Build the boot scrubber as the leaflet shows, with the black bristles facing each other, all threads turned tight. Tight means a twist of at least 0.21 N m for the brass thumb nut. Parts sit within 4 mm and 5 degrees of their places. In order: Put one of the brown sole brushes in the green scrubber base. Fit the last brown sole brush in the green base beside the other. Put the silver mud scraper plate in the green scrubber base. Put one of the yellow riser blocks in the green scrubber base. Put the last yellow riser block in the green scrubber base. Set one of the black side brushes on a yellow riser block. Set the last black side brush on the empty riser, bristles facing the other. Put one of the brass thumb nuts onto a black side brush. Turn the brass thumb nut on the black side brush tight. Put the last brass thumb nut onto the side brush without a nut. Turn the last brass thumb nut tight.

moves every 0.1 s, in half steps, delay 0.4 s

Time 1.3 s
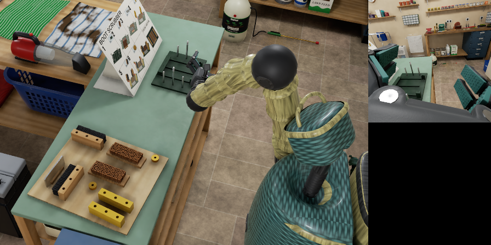C549 R536796583520510597590537478112e565695465

hold
B500500496
B500500485
B500500471
R504500501 B500500457
R504500501 B500500445
B500500436
B500500429
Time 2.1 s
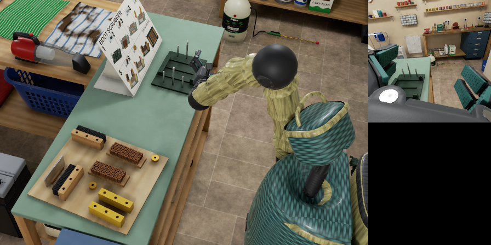C549 R543796587525510596589537474112e567695467

R503500500 B500500426
B500500426
B500500431
R499498499 B500500437
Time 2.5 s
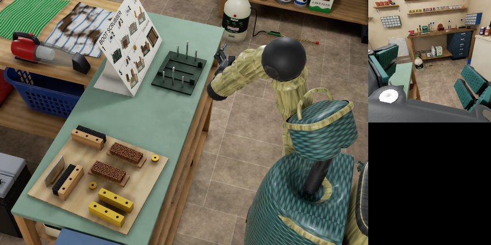C549 R569796597539510591584537460112e573695474

B500500447
B500500458
R496500499 B500500471
B500500487
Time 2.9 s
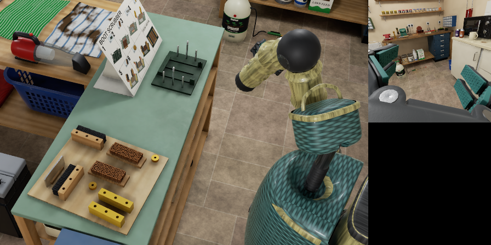C549 R611796603559510580572537442112e587695484

R493498499
R496498499
hold
hold
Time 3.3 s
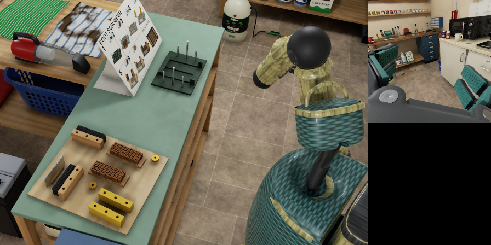C549 R627796603567510574566537435112e592695487

hold
hold
hold
hold
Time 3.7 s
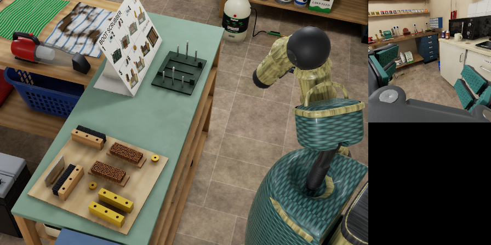C549 R626796603567510574566537435112e591695486

R496500501
R492500503499502499500
R489500503496502499500e500500506
R485500504496502499500e504498507
R483500506496504499500e502500510
R479502507496504499500e499502510
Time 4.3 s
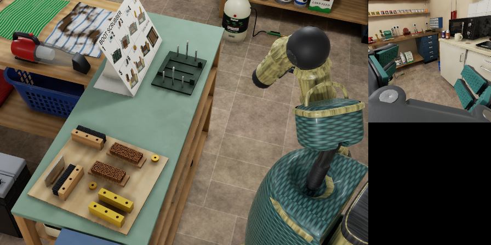C549 R625796603567510574566537435112e591695486

R475504506493504499500e499502510
R472504506493504499500e497502511
R468506508490504499500e497502514
R462508508487504499500e496502516
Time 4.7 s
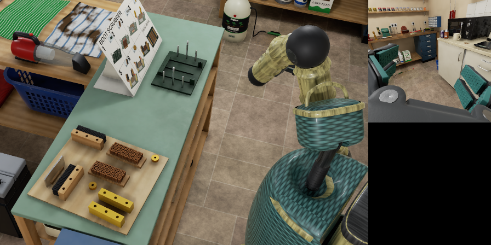C549 R621796605569512572565534432112e591695488

R459508505487506499500e496502516
R455510504486506500500
R449514504483506500500
R446516501480506500500
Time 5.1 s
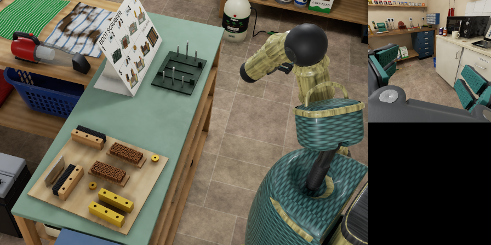C549 R614797606571516568563528428112e590695491

R441518498477504503500
R435518495476504505500e497504520
R429520490473504505500e493506521
R421524487469502506500e496506524
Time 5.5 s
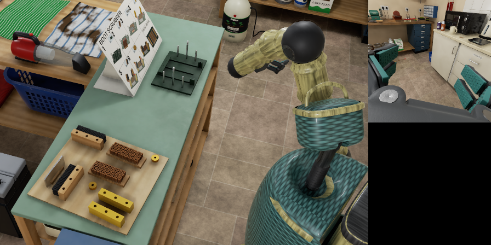C549 R605800607574523563560520422112e589696494

R416526483466500506500e498506525
R413526477463500509500e498506528
R403526470459498511500e498506528
R396526463456496513500e499508530
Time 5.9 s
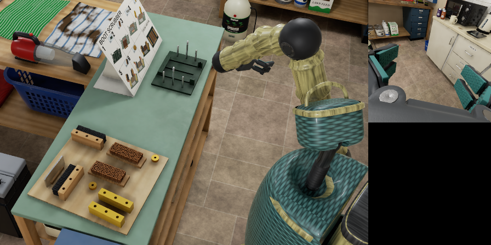C549 R588805605575539554557503418112e588697500

R392524456454492513500e498508531
R383520448451490519500e499508533
R372518437449486523500e500506531
R359516416448484528500e502506530
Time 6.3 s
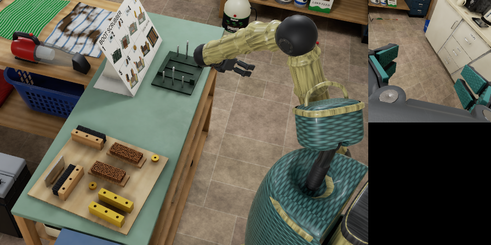C549 R570810599572555543558486420112e587698504

R344514388450482535500e506504525
R337506361457484542500e513500521
R341492340460486544500e517498517
R349476323460488544500e519496515
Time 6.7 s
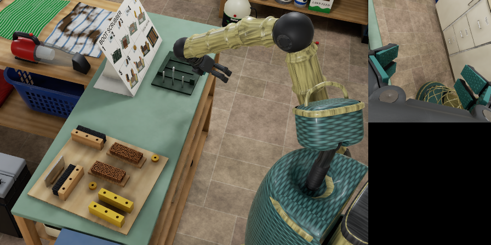C549 R539815584557579521570466437112e586701512

R356460307457490545500e519496515
R365448291454496545500e517496517
R378442276451508542500e514500520
R392456275448526536500e505506527
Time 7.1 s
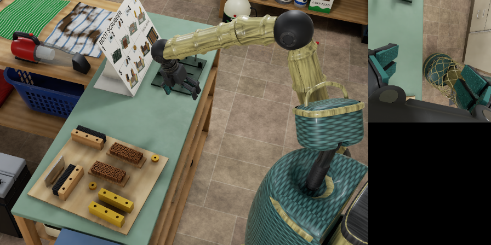C549 R505813551530595500586473456112e588701514

R405488308452544526500e491518541
R421522360461556515500e481528554
R436542402468560508500e475534560
R445546416469560503500e474536561
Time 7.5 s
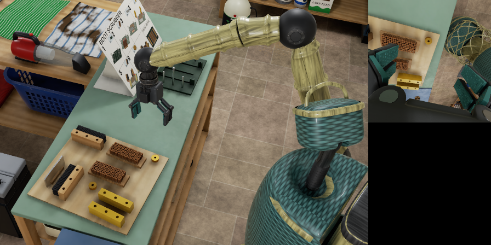C549 R479803504501595467590485458112e589701516

R451540422467558502500e474538558
R454532424465558499500e474540556
R459524427462560496500e473542554
R464516431460558495500e474542553
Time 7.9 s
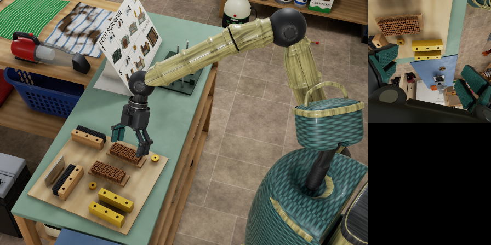C549 R465808481480585452570478432112e584705522

R469510437456558494500e474546553
R474504441455556492500e475548551
R478498448453554491500e477548550
R482492452449552489500
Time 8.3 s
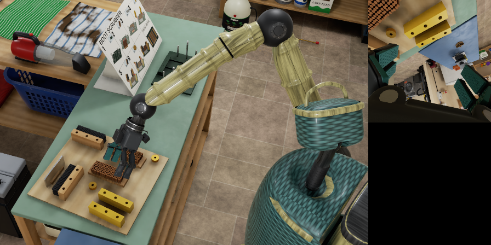C549 R455814465460573444536457417112e578713532

R484488459448552491500
R488484466446550490500e478552546
R494482475446548490500e479550541
R497478480446546490500e479552541
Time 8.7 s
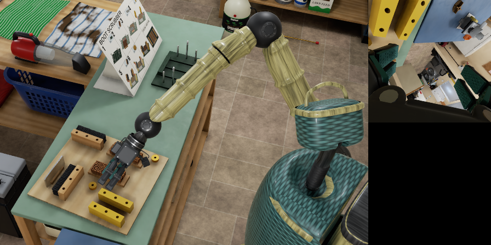C549 R449814452439555443495426433112e571724544

R498478487446544490500e481552540
R503476494445542491500e482552538
R506474500445540491500e484552537
R507476504445538491500e484552534
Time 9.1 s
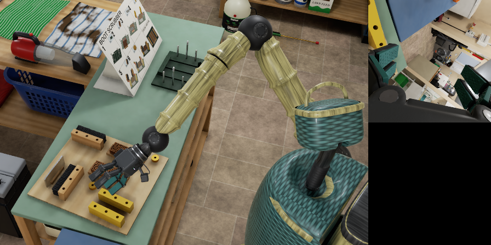C549 R447810446425542449472410467112e568731550

R510476510445538494500e485550530
R512476514446536495500e486548528
R513476518449534495500e488546527
R514480522449534495500e488546524
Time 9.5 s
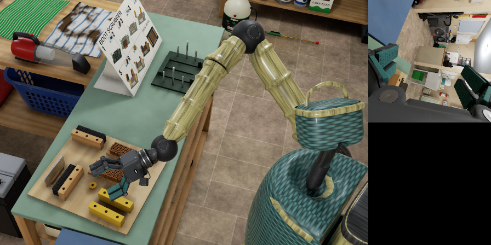C549 R448804446412528461461410522112e564744559

R513480529450534497500e489546523
R509480537452534495500e490544521
R502484544455534495500e490542519
R497490550459536491500e489542514
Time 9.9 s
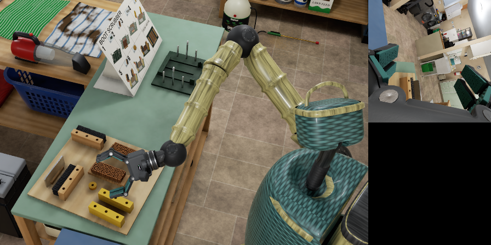C549 R450799450405520476469430564112e561754564

R494494555463538486500e487540513
R491498558467538485500e487538510
R491504558471534483500e489536509
R494510552474532483500e489536509
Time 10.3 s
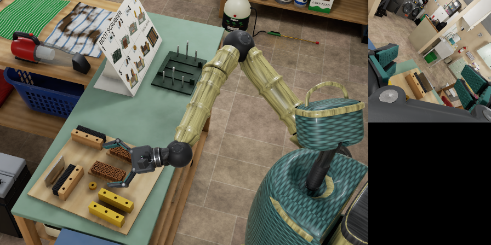C549 R451796460402520495486458590112e559763569

R496510547477530483500e489530506
R501514540480526483500e490528504
R503512537483524483500e493524504
R506512534483522483500e494524506
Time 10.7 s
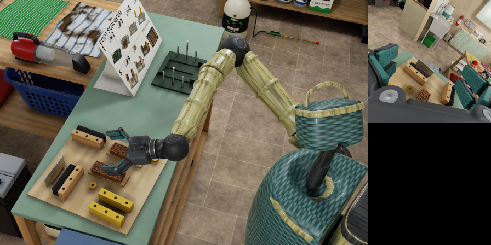C549 R450797472407533514507480598112e557771572

R508512530486518483500e494520503
R507510524488516486500e494518503
R507510521490514487500e496514501
R509508517491512489500e496514501
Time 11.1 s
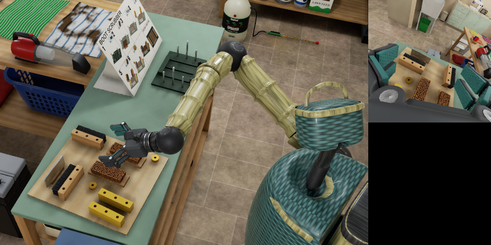C549 R451800481415547524523493597112e556777573

R507508513493510490500
R506506511493508493500
R504504507496506496500
R503502506499504496500
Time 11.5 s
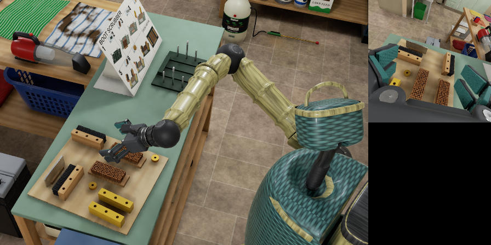C549 R453802486423557528532498595112e555781574

hold
hold
hold
R501520499500500500477e497516503
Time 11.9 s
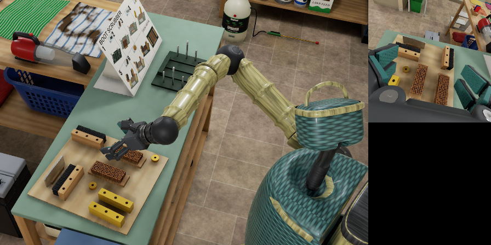C549 R454803488427561529537500593112e555782574

R501544499e494532506
R500576500500500503500
R500594500
R500598500500500503500
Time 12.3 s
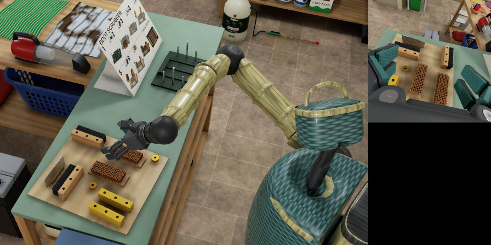C549 R454803488427561529537500593112e555782574

R500588500501500501500
R500566500501500501500
R501540499
R501518499
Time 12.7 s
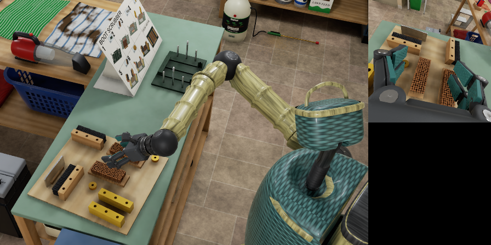C549 R454823487426560529537500593089e553793576

hold
hold
hold
R489510503500500500472
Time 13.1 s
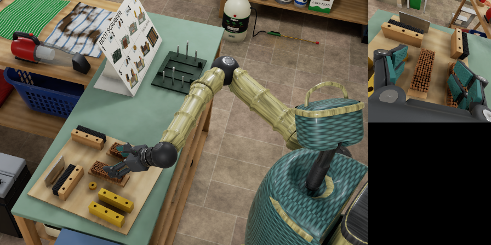C549 R454833487425559530537500593089e553798576

R477522506500502500500
R472536506e489532495
R475544503e490534496
R486542503
R496534501
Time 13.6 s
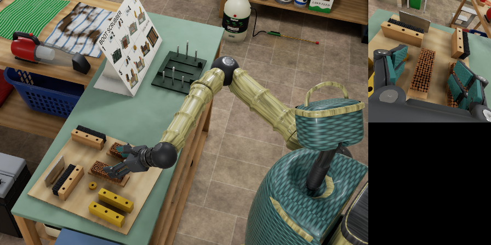C549 R452834488425560530537500593083e552800576

R500526500
R500520500
hold
hold
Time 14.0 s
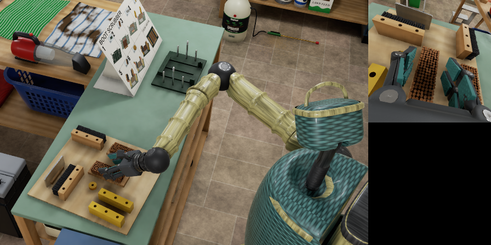C549 R448842489426560530538500593061e550805575

R500500500500500500460
R500500500500500500460
R500500500500500500460
R500500500500500500490
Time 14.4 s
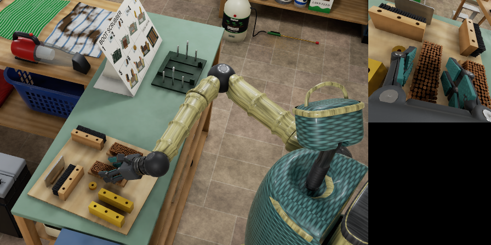C549 R448847489426560530538500593061e550807575

R500498500500500500490
R500488500500500500490
R500474500
R501460499
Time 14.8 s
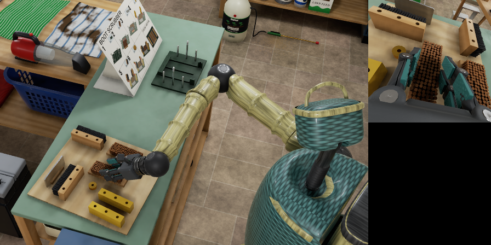C549 R448847489426560530538500593045e550807575

R501450499
R500444500
R500446500
R499456499
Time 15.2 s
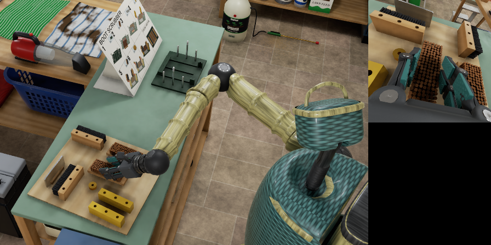C549 R448843489426560530538500593045e551806575

R499472499
R500486500
hold
R501498499
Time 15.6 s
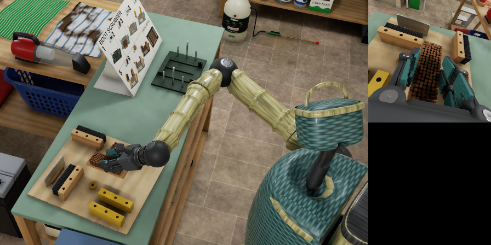C549 R448832489426560530538500593045e551799575

hold
R501498501
R507496518
R518494539
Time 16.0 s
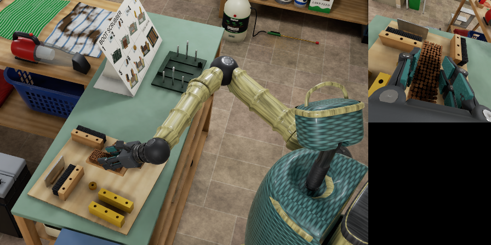C549 R448829489426560530538500593045e551797575

R531490566e557504550
R541486587500498500500e579506562
R545484597e592508569
R545484600
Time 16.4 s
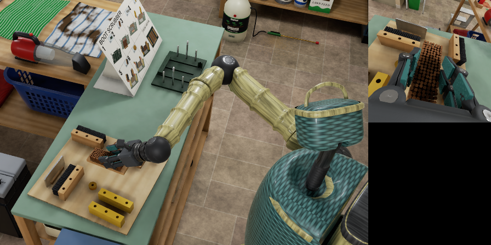C549 R449829491426560530538500593045e553796576

R544484598
R545486597
R545484600500498500500
R545484600e605510544
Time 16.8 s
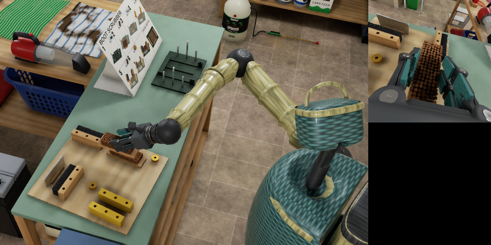C549 R459825513425559529537500593045e574798592

R545484600e605510538
R544486598e602508532
R544482598e604504528
R544484598500498500500e599510521
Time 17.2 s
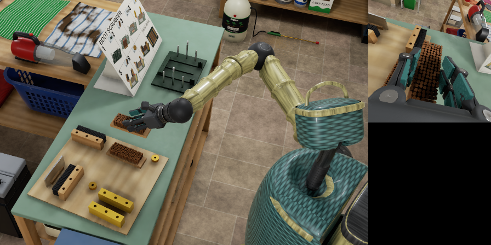C549 R468822535425559529536500593045e596798603

R544486598
R545486600
R547486598
R545488597503498500500e592514506
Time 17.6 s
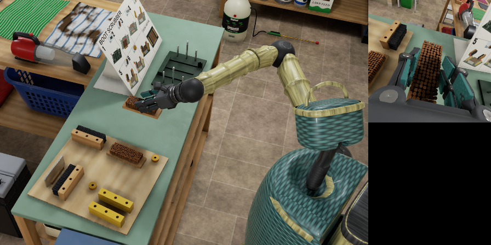C549 R478819556425560528535500594045e618800609

R544490598
R543492600500500500500
R545492600
R547494598500498500500e571514493
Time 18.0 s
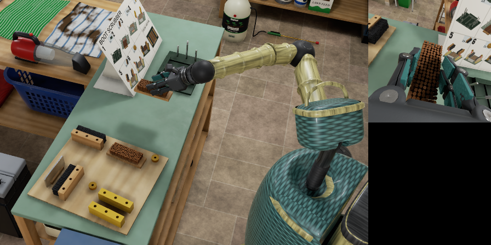C549 R488816578424559528534500594045e639802611

R545496600
R545498600
R544498598
R545498597
